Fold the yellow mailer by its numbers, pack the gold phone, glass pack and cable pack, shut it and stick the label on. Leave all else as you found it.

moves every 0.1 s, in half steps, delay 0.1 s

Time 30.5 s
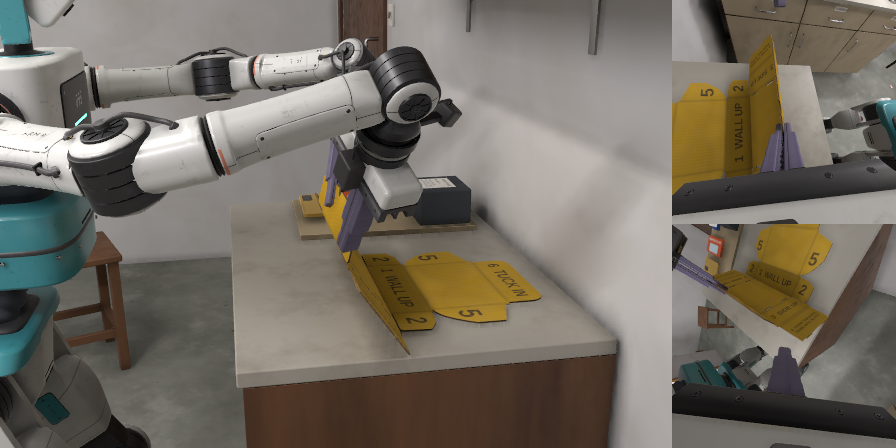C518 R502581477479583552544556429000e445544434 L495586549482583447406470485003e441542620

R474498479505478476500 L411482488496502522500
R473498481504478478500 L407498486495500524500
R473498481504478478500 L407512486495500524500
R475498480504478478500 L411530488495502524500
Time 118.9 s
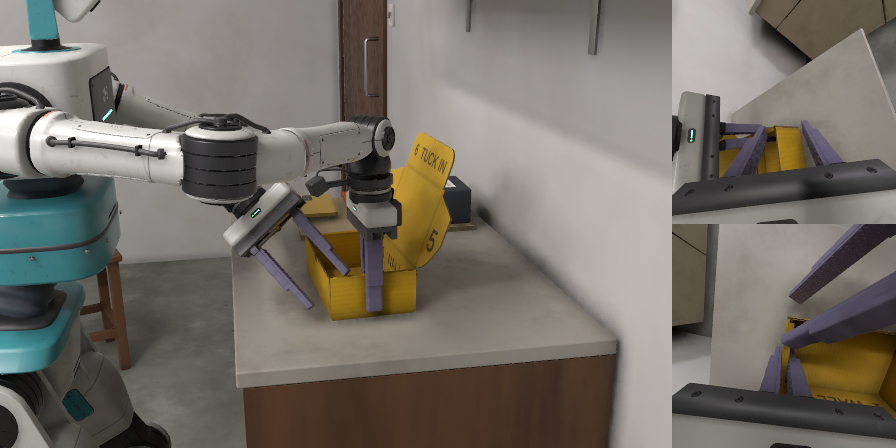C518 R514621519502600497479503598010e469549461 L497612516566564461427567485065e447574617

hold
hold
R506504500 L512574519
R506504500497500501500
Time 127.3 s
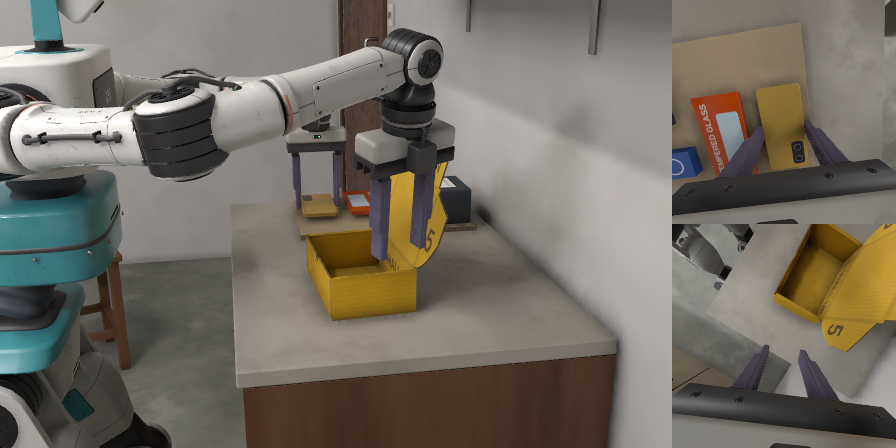C518 R522588494496598517584494553055e461537444 L488619655500600500401500487074e415557670

L500470500
L502436501
L501410496e511460500
L503408475e517464494
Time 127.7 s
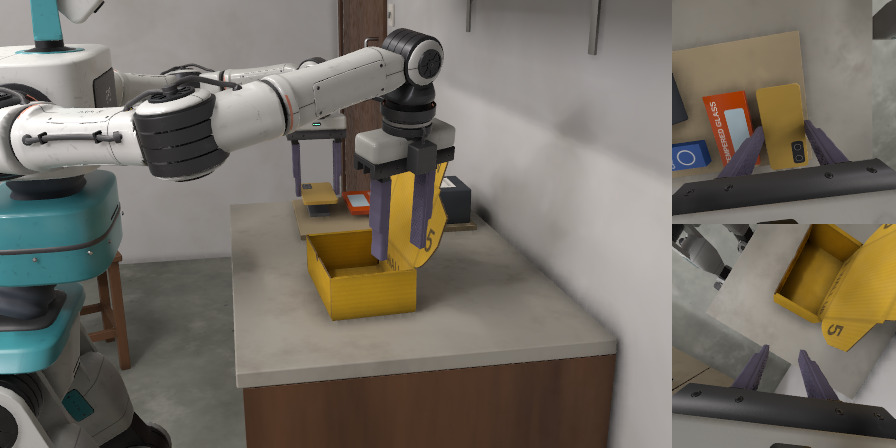C518 R522588494496598517584494553055e461537444 L488607655500600500401500487074e416552670

L506426449500498500500e526476486
L514460424500496500500
L515490408499496502500
L516506401499496502500
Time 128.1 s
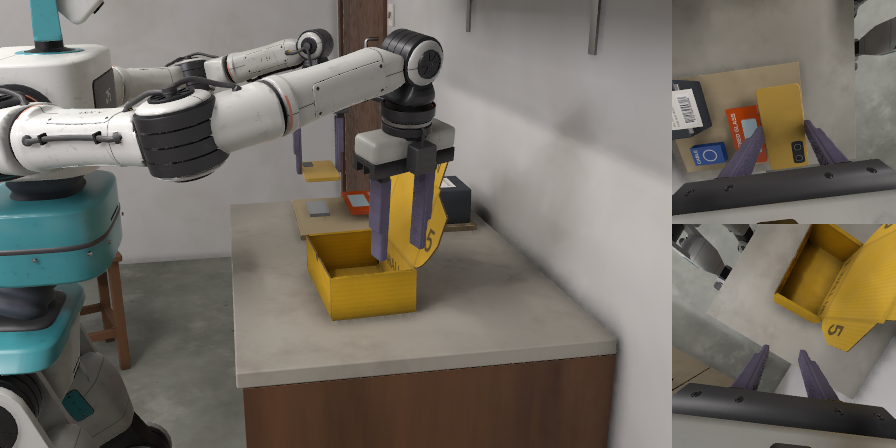C518 R522588494496598517584494553055e461537444 L491597640500600500401500485074e423549666

L514508401500496500500e542490467
L515508399e538486467
L516508399498496499500
L516510399498496499500
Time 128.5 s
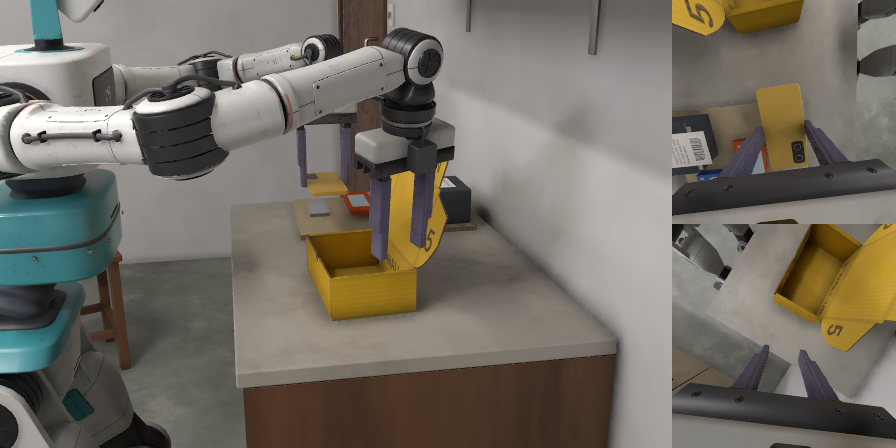C518 R522588494496598517584494553055e461537444 L494600615499600500402500481074e432548657

L516508401500496500500
L516508401500496500500
L515506408498496499500
L508502443
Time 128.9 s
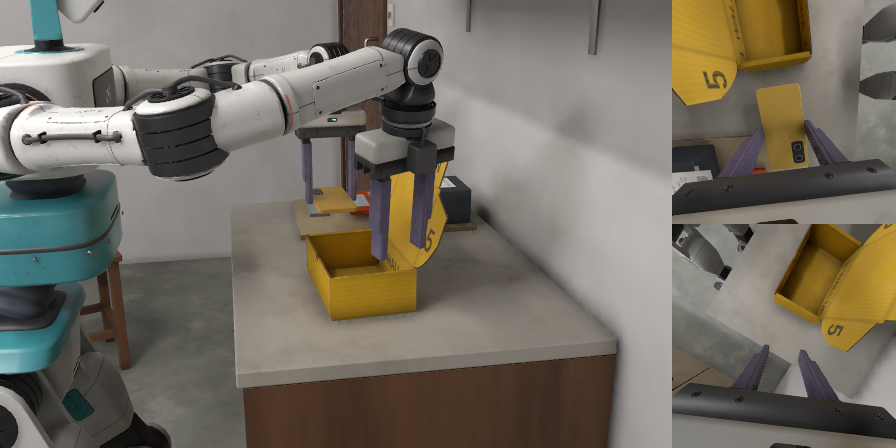C518 R522588494496598517584494553055e461537444 L498601596499600500402499479074e442548645

L503500482
hold
hold
L507498464
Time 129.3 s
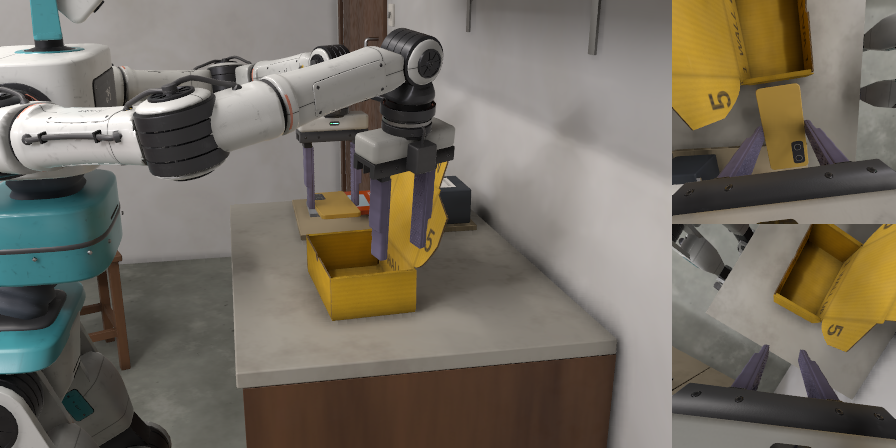C518 R522588494496598517584494553055e461537444 L498601594500600500402500479074e443549643

L515498427
L519498411
L520498413
L521498416
